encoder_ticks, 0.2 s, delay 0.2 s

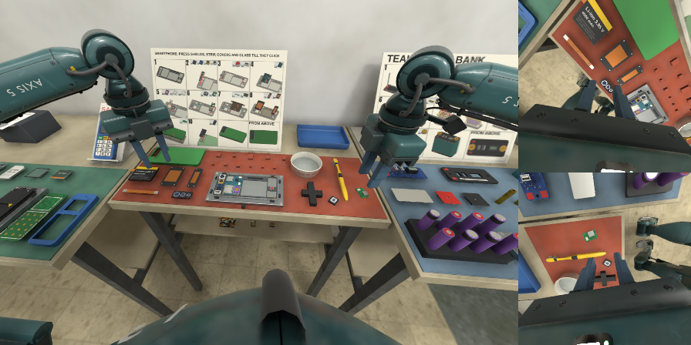R joints 100 50 -89 107 -81 96 -39, 436 -210 92, 0 0 -100, -99 -12 0, 33. L joints 98 57 -84 106 -82 101 -92, 438 268 106, 0 -1 -100, 62 -78 0, 31. Torso joints 305. Base. Camera 112 7 385, 73 6 -68, 8 -100 0
3187,2614,1033,3269,1127,3143,1609,33,3165,2700,1090,3250,1117,3195,999,31,305,0,0,2048

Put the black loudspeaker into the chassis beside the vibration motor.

3171,2552,998,3268,1107,3092,2032,33,3194,2811,1092,3182,1108,3243,482,31,305,0,0,2048
